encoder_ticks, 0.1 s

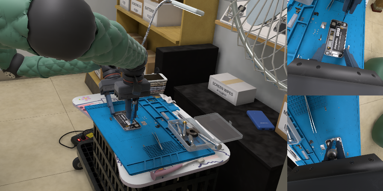R joints 90 25 -113 97 86 -67 146, 757 -12 67, 1 0 -100, -96 -28 -1, 10. L joints 20 29 -28 106 61 -74 144, 729 104 24, 22 -64 -74, -94 -33 0, 56. Torso joints 436. Base. Camera 645 -1005 618, 14 89 -43, 99 -12 6
3068,2332,763,3147,3028,1291,3711,10,2272,2374,1733,3260,2739,1209,3685,56,436,0,0,2048

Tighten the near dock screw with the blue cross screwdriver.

3067,2332,766,3147,3027,1287,3757,0,2272,2374,1731,3260,2734,1209,3685,57,436,0,0,2048
